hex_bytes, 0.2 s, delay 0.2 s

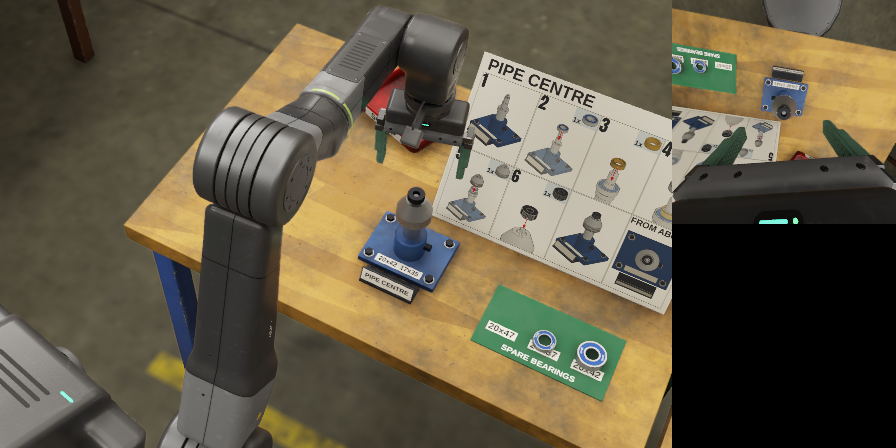R 138 1025 871, 0 100 0, -97 0 25, 110. Base. Camera 1266, 1 81 59, 100 -1 0

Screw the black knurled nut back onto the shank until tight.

done
